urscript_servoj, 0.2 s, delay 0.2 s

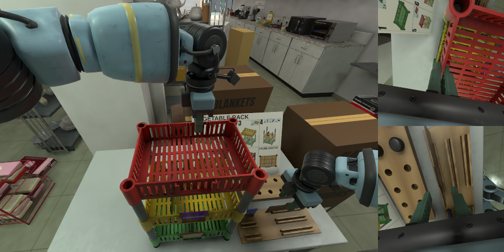R joints 92 77 -102 118 72 -67 136, 355 -394 98, 0 0 -100, -100 2 0, 38. L joints 134 -4 -105 69 -60 85 157, 475 -78 382, -1 0 -100, -100 4 1, 4. Torso joints 469. Base. Head -7 40. Camera 156 -11 658, 76 -10 -64, -13 -99 0
servoj([1.6023, 1.3505, -1.7828, 2.0656, 1.2587, -1.1739, 2.3753]) # right
rq_move(167) # right
servoj([2.3385, -0.0741, -1.8337, 1.2101, -1.0414, 1.4803, 2.7315]) # left
rq_move(246) # left
set_torso([0.469])
set_base([0.000, 0.000, 0.0000])
set_head([-0.1273, 0.6970])

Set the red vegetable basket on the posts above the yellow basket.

servoj([1.5146, 1.2926, -1.8084, 1.9871, 1.1959, -1.0784, 2.3927]) # right
rq_move(204) # right
servoj([2.3368, -0.0770, -1.8333, 1.2027, -1.0370, 1.4875, 2.7293]) # left
rq_move(255) # left
